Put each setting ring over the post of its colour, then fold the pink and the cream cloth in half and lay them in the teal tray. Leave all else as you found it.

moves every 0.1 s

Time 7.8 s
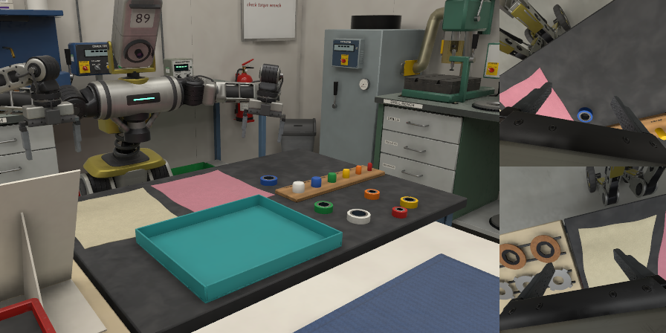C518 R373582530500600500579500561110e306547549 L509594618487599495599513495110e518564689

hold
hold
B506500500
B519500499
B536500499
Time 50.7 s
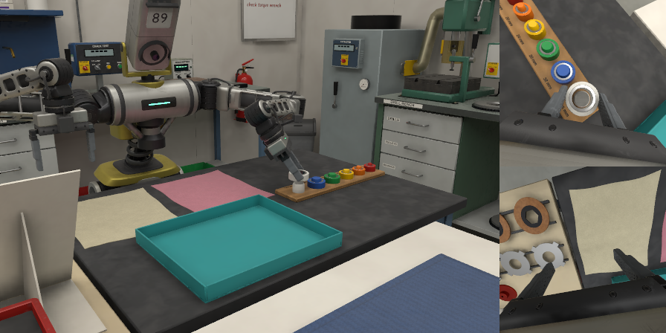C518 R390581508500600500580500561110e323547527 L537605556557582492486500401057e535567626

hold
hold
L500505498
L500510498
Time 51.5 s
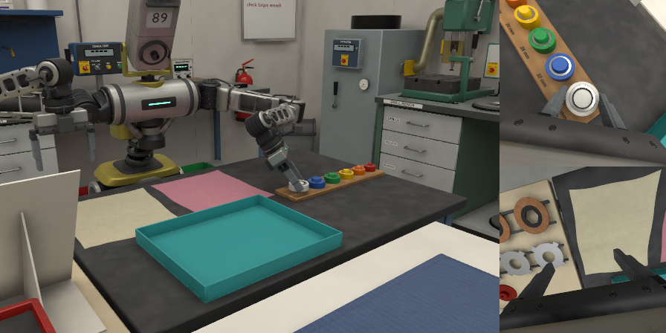C518 R390582508500600500580500561110e323547527 L537613556557582492487500401057e535570626

L499508500
L500502500
hold
hold
L500501500501500500510
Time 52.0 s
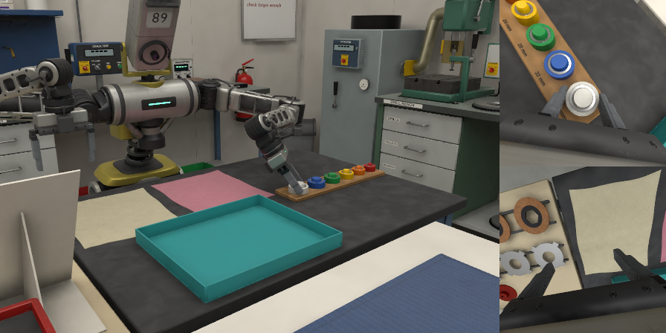C518 R390582508500600500580500561110e323547527 L537615556557582492486500401057e535571626

L500501500501500500508
hold
hold
R502500501500499500460 L500497500
R506501502500496500460 L500493500
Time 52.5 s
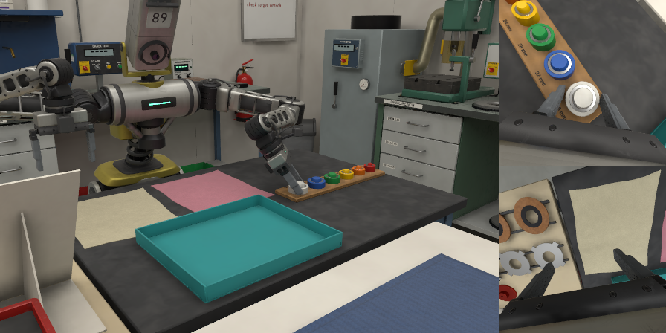C518 R390582508500600500579500561108e323546527 L537615556557582493486501401065e535571625

R514503505500492500460 L500485500
R521505508500487500467e515489490 L498476501
R527505509500484500500e518488487 L494475504500498502500e502484499
R529506510500482500500e521483488 L488482508499494505500e501483499
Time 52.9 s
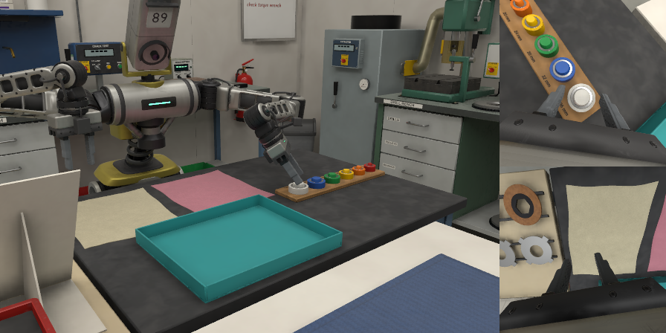C518 R398583511500600500568500574044e328541523 L536606556556582493487500401065e535566625

R530506511500482500500 L483490511499491508479e501486500
R529506511500482499500 L480495513500489509500e501487500
R529506511500482499500 L478498513500489509500e501487500
R528506511500482500500 L478499514500489508500e501490500
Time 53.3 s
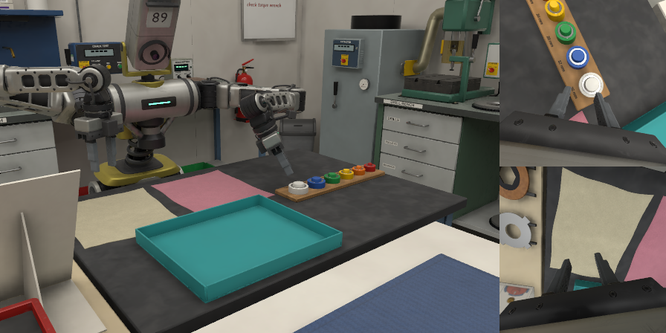C518 R411586516500600500545500589044e339533519 L527603561546589500502499400044e535561625

R528506512500482500500 L478498514500489508500
R526508513501482499500 L478499514500489509500
R525509515501482499500 L477500513499489509500
R524509516500482500500 L477500513499489509500
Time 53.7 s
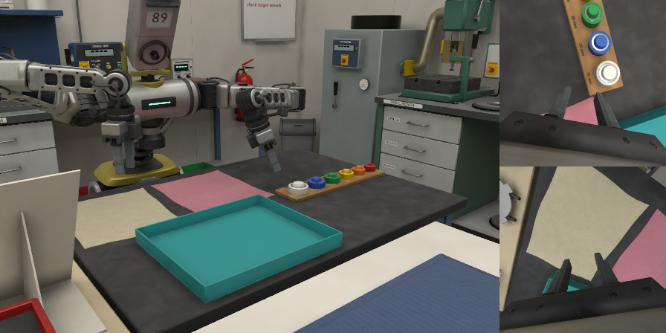C518 R422589521500600500520500598044e351529515 L518603567535594506519499402044e536560625

R523509517500482500500 L478501513499489509500
R522510518500483499500e527493496 L478502513498489509500e501466510
R522511519500483499500e528493497 L477502512497489508500e502462512
R520511521500482500500 L478501513496489508500
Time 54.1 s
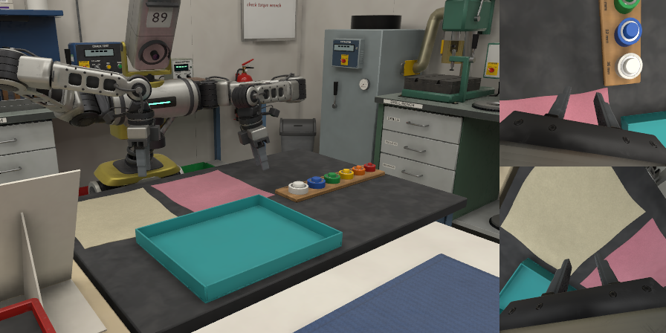C518 R432594529500600500493500600044e363525513 L508603573522597507535499406044e536552629

R520512522500482500500 L477504512496490509500
R518512523500482500500 L478504512496489508500
R517513523500482500500 L478504511496489508500
R518513523500482499500 L479505510497489508500
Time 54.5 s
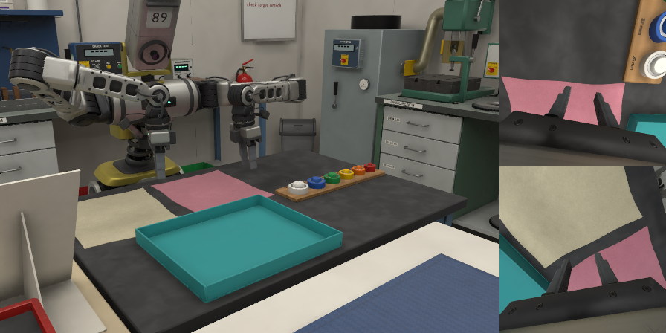C518 R440599539499600500466500594044e376526512 L498605578509600504550499413044e537554633

R517514523501482499500e529501502 L482507509497490507500
R515515521500482500500 L486509507497492506500
R513517518500485500500 L490512505498494505500
R511519514500490500500 L492516504
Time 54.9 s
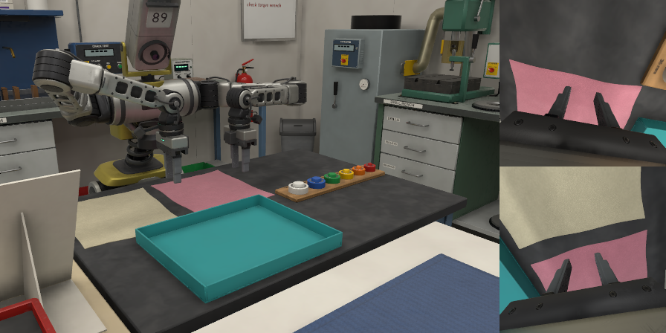C518 R447606548500600500444500583044e389527513 L492609581500600500560500420044e538557637

R507521508500494500500 L494520503
R504525505 L497522502
R501524502 L499519501
R500520501 L500514500
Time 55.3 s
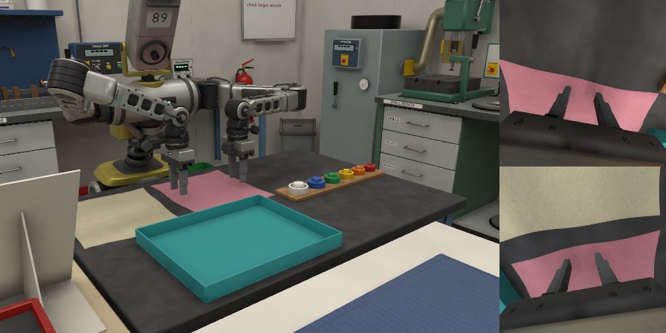C518 R449616551499600500439500579044e395532512 L490617582499600500561501420044e538561636

R500513500 L500509500
R500507500
L500501500
hold
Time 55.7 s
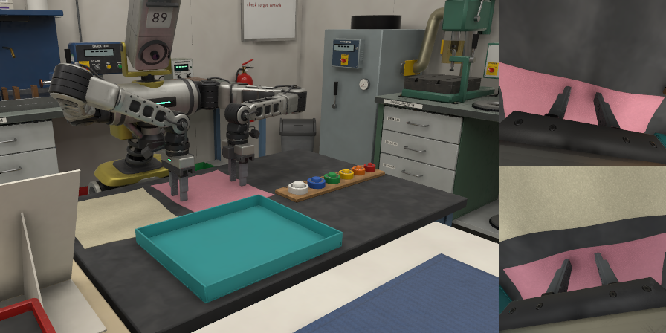C518 R449619551500600500439500580044e397534512 L490620582499600500560501420044e538563636

R500500500
hold
hold
R500501500 L500501500
R500502500 L500502500
R500502500 L500503500
R500502500
R500503500 L500504500
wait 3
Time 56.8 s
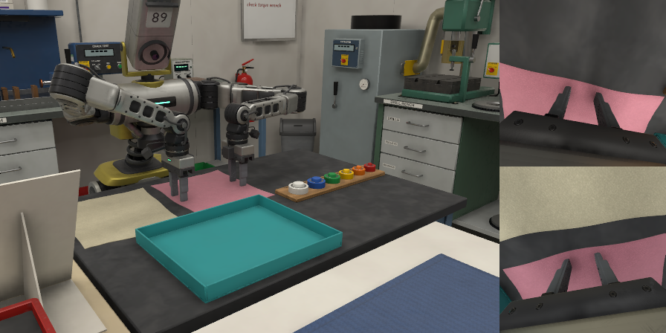C518 R449620551500600500439500580044e397534512 L490620582500600500561500420044e538563636

R500503500500500500492 L500504500500500501492
hold
R500503500500500500492
L500504500500500500492
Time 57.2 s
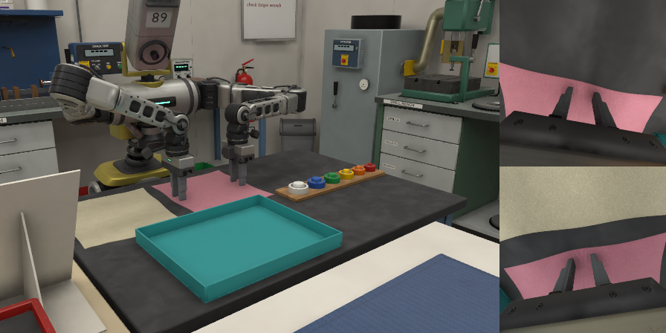C518 R449620551500600500439500580029e397534512 L490620582500600500561500420030e538563637

R500503499500500500492
L500504500501500500492
R500503499500500500492
L500504500500500501492
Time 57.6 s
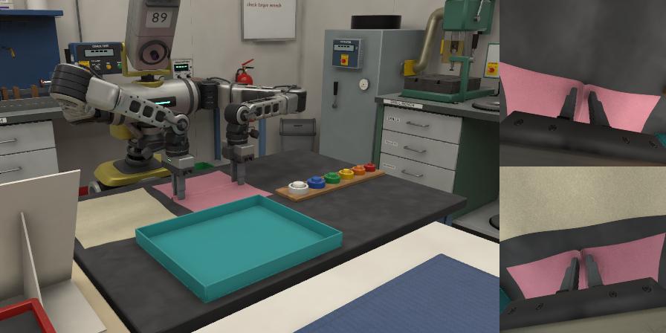C518 R449620551500600500439500580015e397534512 L490620582500600500561500420015e538563636

R500503499500500500494
L500504501500500501494
R500504500500500500497
L500504501501500500497
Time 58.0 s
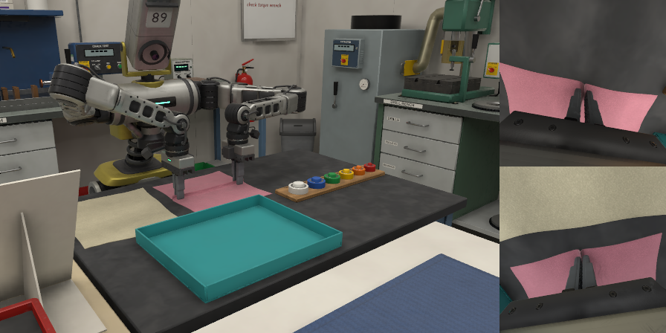C518 R449620551500600499440501580003e397534512 L490620582499600499561500420003e538563637

R499503500500500500497
L500504500500500500497
hold
hold
R500501500 L500502501
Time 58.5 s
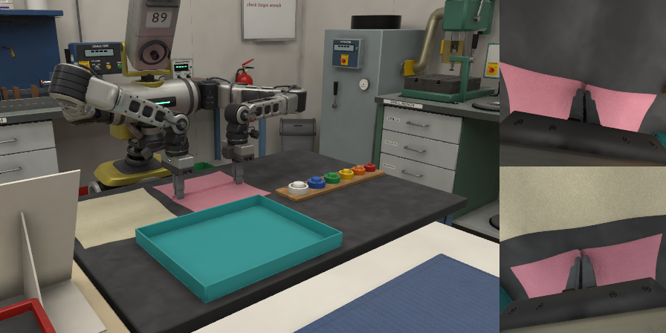C518 R449620551501600499439501580002e397534512 L490620582500600499561500420003e538563637

R500496500 L500497501
R500490500 L500490500
R499483500 L500483500
R499482500 L500482500
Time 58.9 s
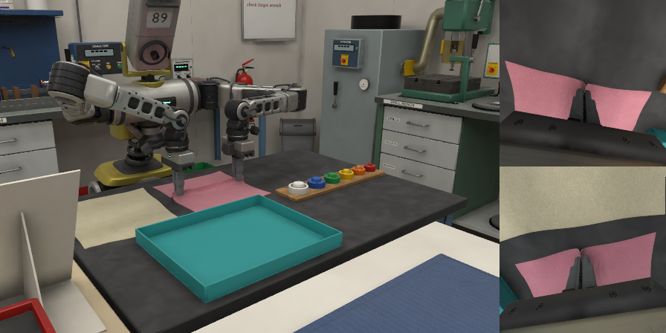C518 R449616551500600500439501580002e395532512 L490616582500600499561500420002e538561637

R500485500 L500485500
R500491500 L500491500
L500496500
hold
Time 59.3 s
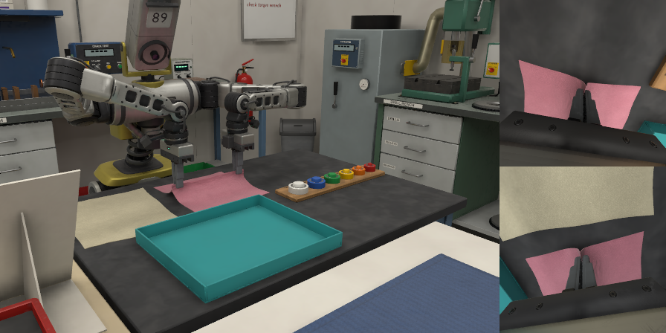C518 R449611551500600500440500580002e394530512 L490611582500600500561500420002e538559637

R500500500
hold
R500496499 L500496500
R500488498500500501500 L501488499
R501475496 L501476496
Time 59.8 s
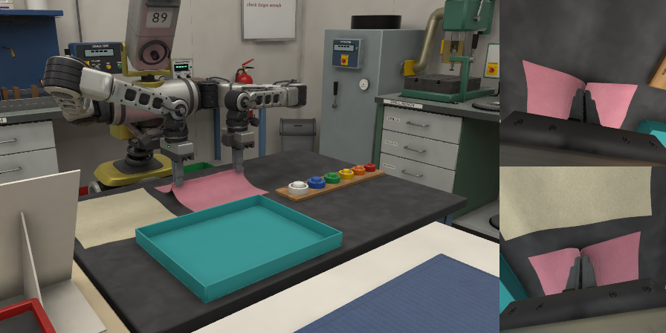C518 R449609550500600500439500580002e393530512 L490609582499600499561500420002e538558636

R501463494e486484504 L501463494501500500500
R501455492e483481506 L502455493
R501452490e484483506 L502452492
R502454485500500500500e484486505 L503454486500500499500
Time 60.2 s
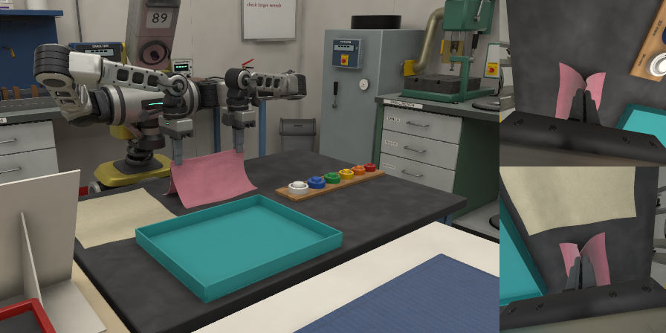C518 R449591547500600500439500580002e386523515 L491591579499600500561500420002e537550633

R503458477499500499500e485489504 L503457478498500498500e492474483
R504465468495500496500 L505465468495500496500e489469483
R506474460489500493500 L507474460490500492500e488473482
R507483453486500490500 L508483453487500490500e489484479
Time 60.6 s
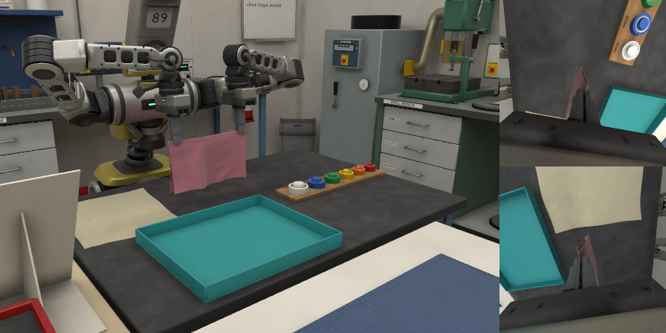C518 R451575534506600492440510579002e380519516 L493575566505600493560491421002e532538625

R509491449486500490500 L509491450486500490500e490492478
R510495449487500490500 L511496448487500490500e490496478
R512498449487500490500 L514498449487500489500e490498479
R515499450488500491500 L516500449487500490500e491500481
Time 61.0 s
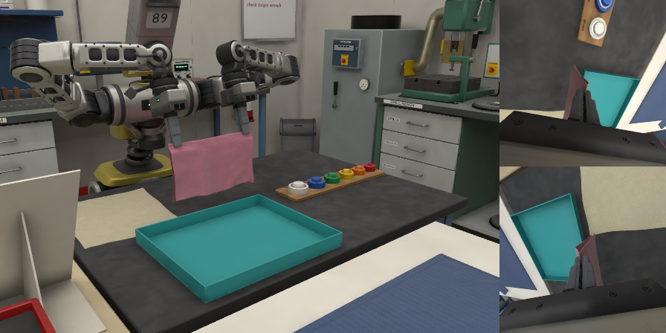C518 R456572513520594474443533575002e373521515 L497572545520595474557468425002e528535616

R518501451489501492500 L519502450488500491500
R522503452490501493500 L523504452490500492500
R524505453491500493500 L525506453491500493500
R526506454491500493500e514509495 L527507454491500493500
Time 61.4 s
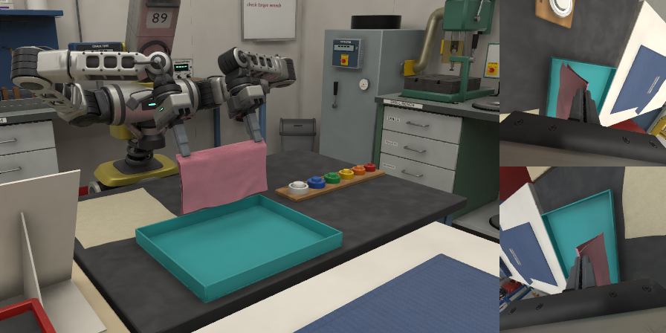C518 R464573492530587461447549569002e376526512 L506573524530587461553451431002e524537607

R527507455491500493500e517508496 L528508455491500493500
R528507456491500493500e519511496 L529508455491500493500
R528508456491500493500e521513496 L529509455491500493500
R528508456491500493500e523514497 L529509455491500493500
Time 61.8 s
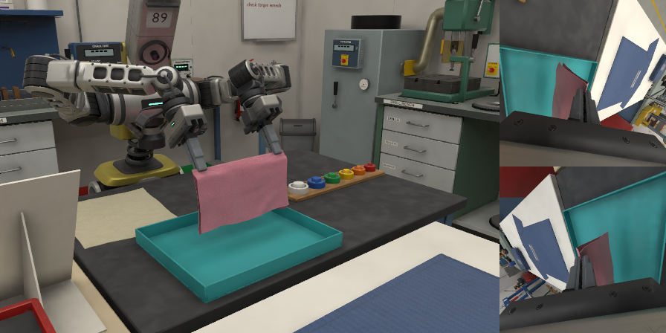C518 R476576473538578450453562562002e384530510 L517576505537579451548439437002e519541599

R528508456491500493500e525516498 L529508456490500492500
R529508456491500494500e528519499 L529508456490500492500
R529507456491500493500e530520500 L529509456491500493500
R526507460492500493500e528520502 L526508460492500494500
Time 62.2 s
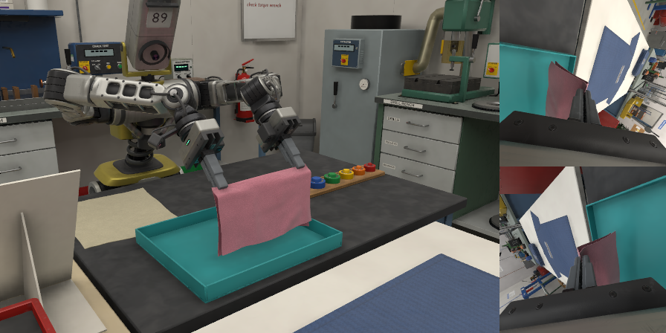C518 R488578454544568441459573554002e395537510 L529578486544568442542427446002e511547589

R521506467493500495500e526518504 L522507466493500494500
R513505479495500496500 L515506479495500495500
R504506494 L505507494
R495510508499500499500 L495511508
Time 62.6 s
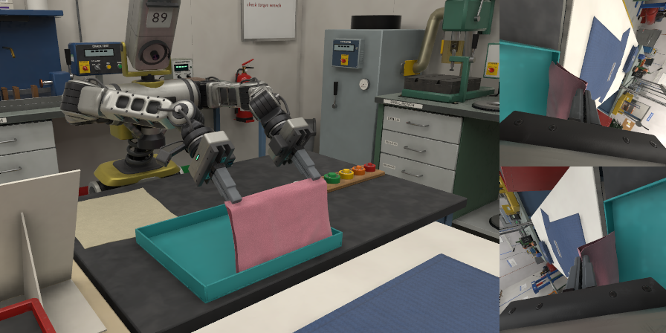C518 R493581445548561437463579549002e402543511 L535581476548561437537421451002e503551583

R485517520 L486518520
R481523526501500501500 L482524526501500501500
R481526526504500502500 L481527526504500503500
R483527523506500504500e486499497 L483529524506500504500
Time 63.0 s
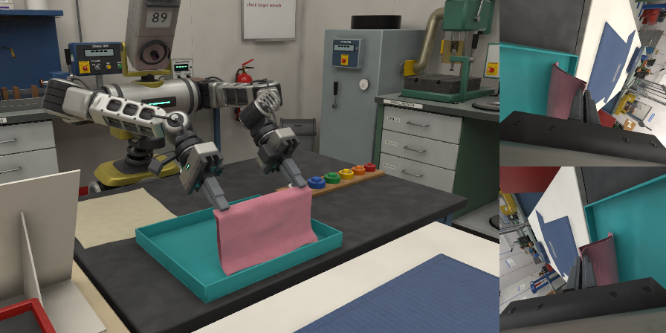C518 R486590454547563438462578550002e392542508 L528589486547563438538422450002e514553591

R483529521507500505500 L484530522507500505500
R484529521507500505500 L485530521507500505500
R484530521507500506500 L485529521507500505500
R484530521506500506500 L485530521507500505500
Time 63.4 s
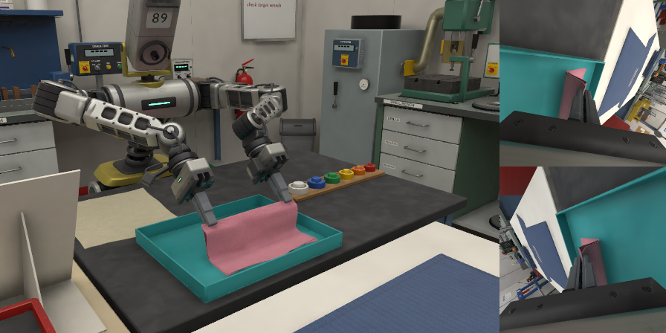C518 R479602463542572445456570557002e388543507 L521602495542572445544431443002e518557594

R484529521507500505500 L485529521507500505500
R484526520506500504500 L484527521506500504500
R485521519504500503500e493500499 L485521520504500503500e506504506
R486516518502501502500e493500499 L487516518
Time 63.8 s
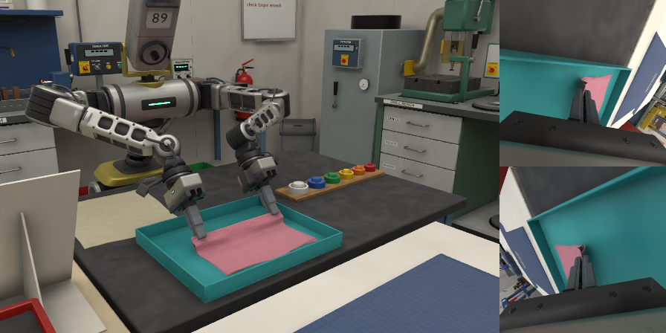C518 R472613472538578451452562562002e384545506 L514613504537578450547438437002e520560597

R488510515e493500499 L489510516501500501500
R491507510 L492507511
R496503505 L497503505
hold
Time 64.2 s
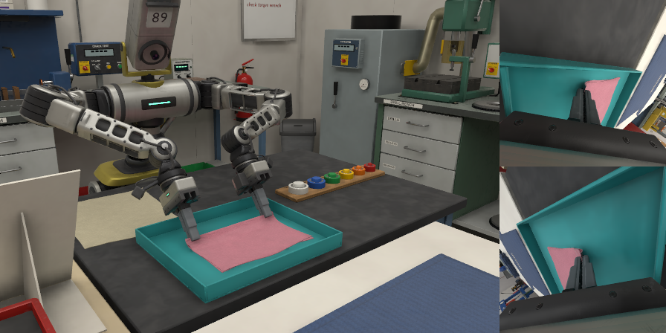C518 R469616477537579451453562563002e382545505 L511616508537579451548439437002e522561599

hold
hold
R500500500500500500511 L500500500500500500511
hold
R500500500
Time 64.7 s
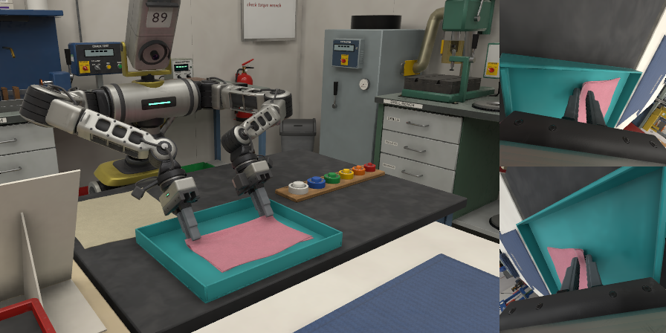C518 R469616477537579451453562563013e382545505 L511616508537579451548439437013e522561599

hold
R500495501501499501500 L498495500501500500500
R498487503502500502500 L497487502502500501500
R493478506505500504500 L492477505504500503500
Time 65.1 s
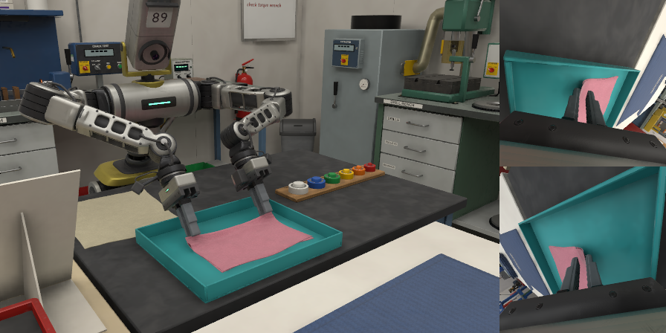C518 R468613477535581453451559564013e381544506 L510613509536581453549441436013e522559599

R485470510507500506500 L485470510507500505500
R474471514509501507500 L473471512510500507500
R460481517511502508500 L461481513511501508500
R452490518512502508531e465491505 L454489514512502508531
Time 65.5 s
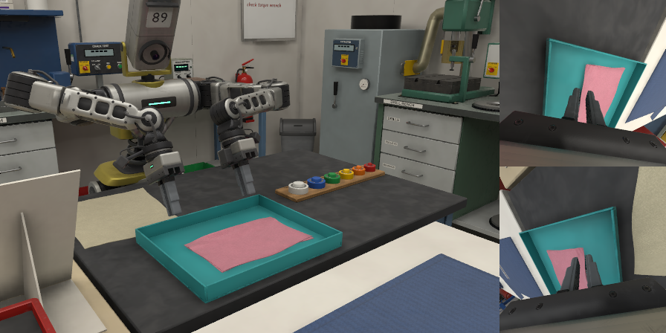C518 R455602484526590465447544572013e372538507 L497603514526590465553456428013e520553597

R449493518513503508500 L452492514512503508500
R449495519513503509500 L452494515512503509500e483493484
R448497519512502509500 L451497515512502509500
R448499519511502508500 L451499515511502508500
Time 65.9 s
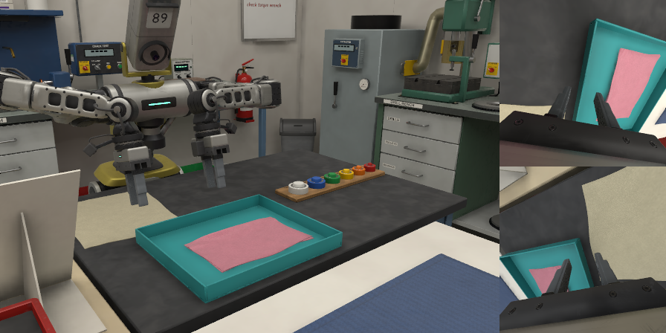C518 R433600492514597480445524580044e356537510 L476600521514597480555476420044e512551590

R449501519509502507500 L451501517509501506500
R450504518507501506500 L452504518507500505500
R450507518507500505500e461516515 L451506518506500504500
R450509518507500505500e461518518 L451508518506500504500
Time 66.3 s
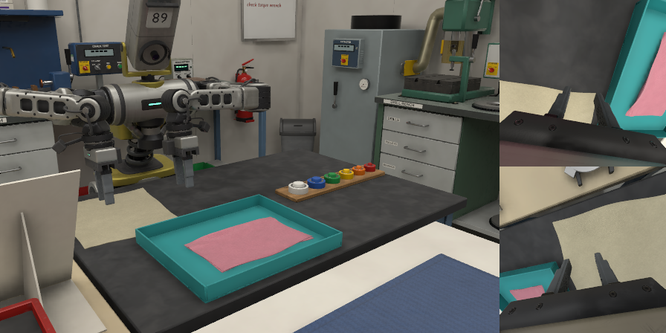C518 R412602500506599491445511583044e339543515 L454602528507599491555489417044e504552584

R451510519506500505500e463522520 L451509518506500504500
R454512518506500504500 L455512518506500504500
R460516515506500504500 L461516515506500504500
R470522511504501504500 L471522511504500503500e486511493
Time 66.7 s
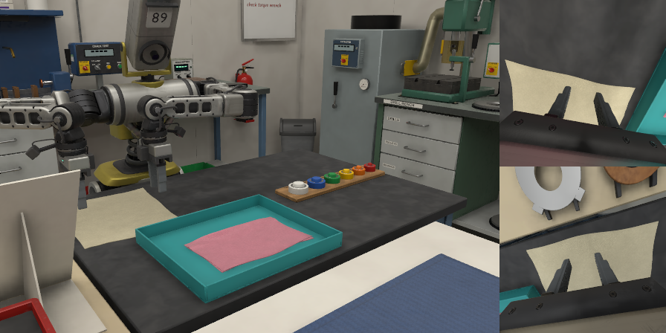C518 R393608507501600500444501583044e324553524 L436608535501600499556499417044e495556578

R483526506 L483526506502500502500
R492525502 L493525503
R498521501 L498521501
R500515500 L500514500
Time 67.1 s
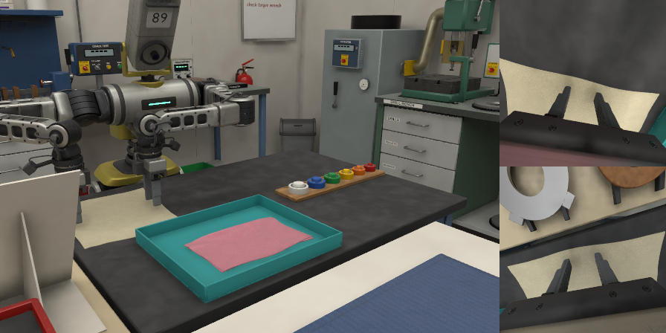C518 R390618508499600500445499583044e321558527 L433618537500600500556500417044e493561577

R500508500 L500507500
hold
R500500500
L501500500
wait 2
L500501500
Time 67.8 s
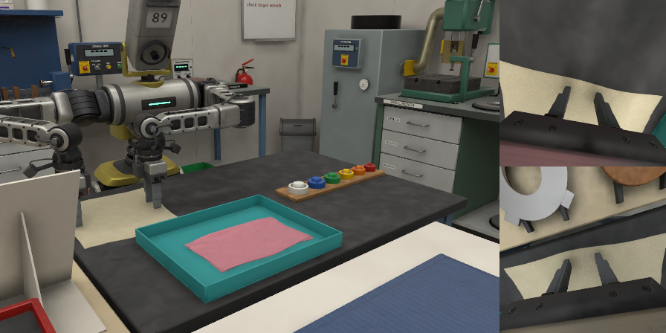C518 R390619508499600500445499583044e321558527 L433619537500600500556500417044e493562577

R500501500 L500503500
R500502500 L500504500
R500502500 L500504500
L500505500
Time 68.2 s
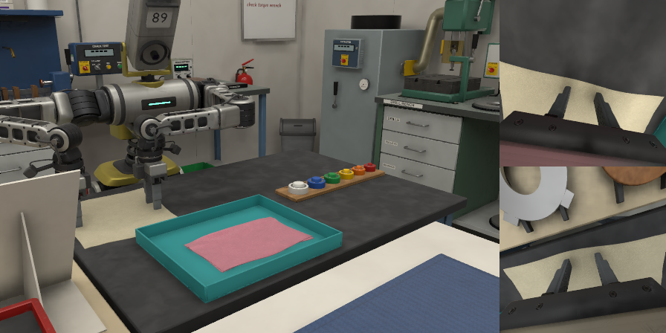C518 R390619508499600500445499583044e321558527 L433620537500600500556500417044e493563577

R500502500
hold
hold
R500501500501500500492 L500505500500500500492
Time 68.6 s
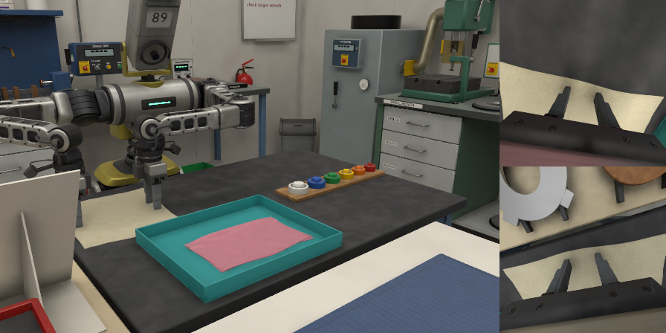C518 R390620508499600500445500583044e321558527 L433620537500600500556500417044e493563577

hold
R500501500500499500492 L500505500500500500492
R500501500500500500492
R500501500500500500492 L500505499500500500492
